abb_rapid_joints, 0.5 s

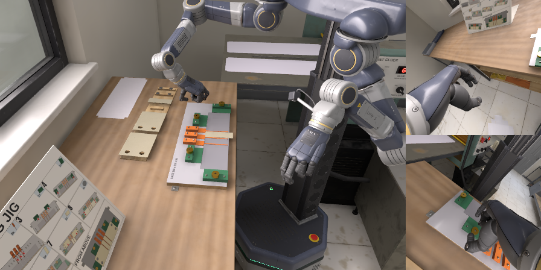R joints 43 86 -111 79 116 -96 -122, 378 -250 912, -5 -16 -99, -93 37 -1, 29, tips 15 17 107, 16 77 108, 6 43 74, -10 40 66, -22 40 59. L joints 105 42 -82 137 35 -96 28, 342 339 997, 0 0 -100, -94 -34 0, 34, tips 15 -22 125, 24 -71 126, 6 -71 126, -10 -41 66, -21 -39 60. Torso joints 619. Base. Camera 826 786 1578, -34 -72 -60, -91 42 1
T_ROB_R: MoveAbsJ [43.0,86.1,-111.4,79.3,115.8,-95.7,-122.0], vmax, fine, tool0;
T_ROB_R: g_MoveTo 28.6;
T_ROB_R: Set_thumb [15.5,16.7,106.8];
T_ROB_R: Set_index [16.1,77.4,107.7];
T_ROB_R: Set_middle [6.1,43.2,74.2];
T_ROB_R: Set_ring [-10.1,40.2,65.9];
T_ROB_R: Set_little [-21.7,39.5,59.4];
T_ROB_L: MoveAbsJ [104.7,41.8,-82.2,136.6,34.6,-95.8,28.4], vmax, fine, tool0;
T_ROB_L: g_MoveTo 34.1;
T_ROB_L: Set_thumb [15.1,-22.2,124.7];
T_ROB_L: Set_index [24.0,-71.2,125.8];
T_ROB_L: Set_middle [5.9,-71.5,125.6];
T_ROB_L: Set_ring [-9.6,-40.5,65.6];
T_ROB_L: Set_little [-21.4,-38.9,59.8];
Set_torso [619.5];
Set_base [0.0,0.0,0.0];

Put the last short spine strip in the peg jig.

T_ROB_R: MoveAbsJ [54.9,84.8,-108.3,64.6,123.4,-91.1,-114.0], vmax, fine, tool0;
T_ROB_R: g_MoveTo 28.9;
T_ROB_R: Set_thumb [15.6,16.7,106.7];
T_ROB_R: Set_index [16.0,77.6,107.7];
T_ROB_R: Set_middle [6.1,43.0,74.2];
T_ROB_R: Set_ring [-10.1,40.1,65.6];
T_ROB_R: Set_little [-21.3,39.7,59.5];
T_ROB_L: MoveAbsJ [104.3,42.2,-81.8,136.7,34.9,-96.0,28.8], vmax, fine, tool0;
T_ROB_L: g_MoveTo 33.9;
T_ROB_L: Set_thumb [15.7,-22.7,124.6];
T_ROB_L: Set_index [24.0,-71.0,125.8];
T_ROB_L: Set_middle [6.0,-71.4,125.6];
T_ROB_L: Set_ring [-9.6,-40.6,65.6];
T_ROB_L: Set_little [-21.4,-38.9,59.7];
Set_torso [618.1];
Set_base [0.1,-0.1,0.0];
